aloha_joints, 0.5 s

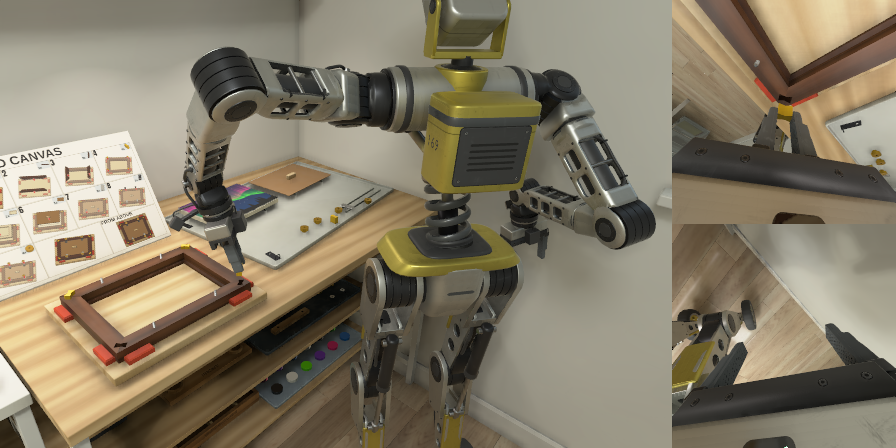R joints -52 12 5 135 0 -85 0, 113 -307 -16, -1 -20 -98, 11 -97 20, 110. L joints 68 135 -119 123 96 -52 -122, 46 449 94, -4 -26 -97, 99 -14 0, 19. Torso joints 485. Base. Camera -822 446 637, 86 -21 -46, -22 -98 4
[1.192, 2.362, -2.072, 2.148, 1.680, -0.900, -2.128, 0.17, -0.907, 0.205, 0.092, 2.355, -0.001, -1.482, -0.004, 1.00, 0.485, 0.000, 0.000, 0.000]

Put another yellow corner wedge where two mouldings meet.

[1.219, 2.300, -2.160, 2.104, 1.646, -0.832, -2.111, 0.00, -0.907, 0.206, 0.092, 2.355, -0.001, -1.482, -0.004, 1.00, 0.485, 0.000, 0.000, 0.000]
